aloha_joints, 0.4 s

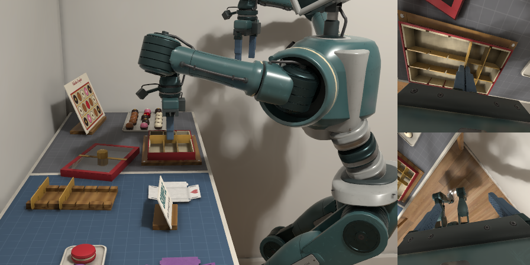R joints 141 53 -111 114 -55 98 -122, 352 -222 249, 0 0 -100, 0 -100 0, 110. L joints 106 28 -111 99 -78 75 -80, 454 97 42, -1 0 -100, 54 -84 0, 1. Torso joints 258. Base. Camera -235 1248 467, 44 -85 -30, -89 -46 2
[1.842, 0.489, -1.929, 1.731, -1.357, 1.313, -1.402, 0.01, 2.461, 0.924, -1.932, 1.996, -0.953, 1.704, -2.125, 1.00, 0.258, 0.000, 0.000, 0.000]

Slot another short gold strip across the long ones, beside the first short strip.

[1.817, 0.486, -1.941, 1.729, -1.381, 1.290, -1.397, 0.00, 2.461, 0.924, -1.932, 1.995, -0.953, 1.704, -2.126, 1.00, 0.258, 0.000, 0.000, 0.000]
